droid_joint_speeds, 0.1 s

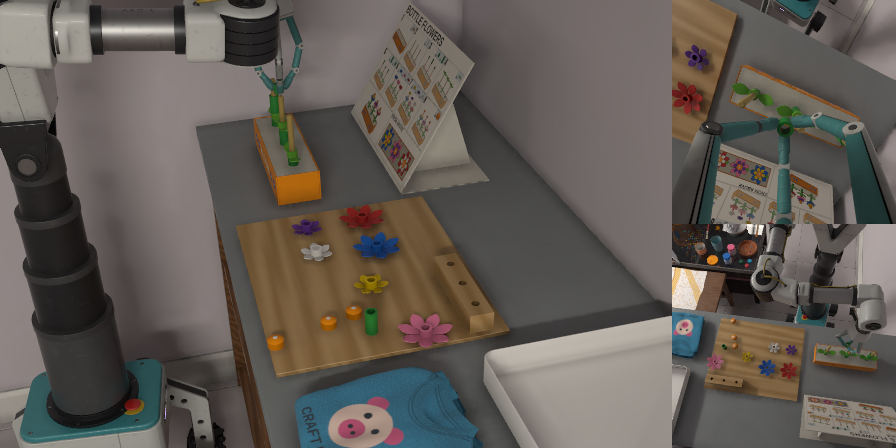R joints 84 4 -83 101 85 -99 6, 470 162 1011, 0 -1 -100, 0 100 -1, 15, tips 0 -13 199, 14 8 199, -11 7 199. Torso joints 409. Base. Camera 402 -1555 1709, 8 85 -52, 99 -13 -5

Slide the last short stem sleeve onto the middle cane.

[-0.02, -0.14, -0.03, -0.18, -0.04, 0.03, -0.04, 1.00, 0.000, 0.000, 0.000, -0.016, -0.005, -0.013, 0.002, 0.012, -0.001, 0.000, 0.000, 0.000, 0.00]
